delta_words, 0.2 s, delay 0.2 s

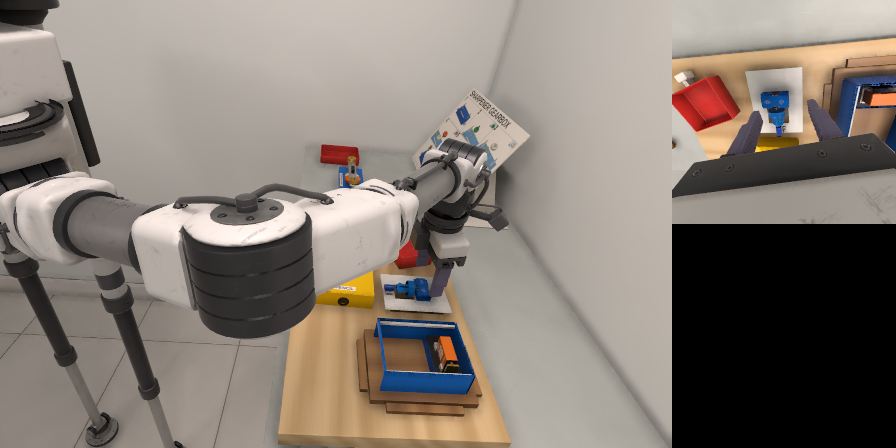R 209 440 513, 6 99 8, 16 7 -98, 64. Base. Camera 546, 5 56 83, 100 -9 0

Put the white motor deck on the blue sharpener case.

R left 2 down 4 away 18 tipnear 4 cw 8 tipleft 4 B500500500
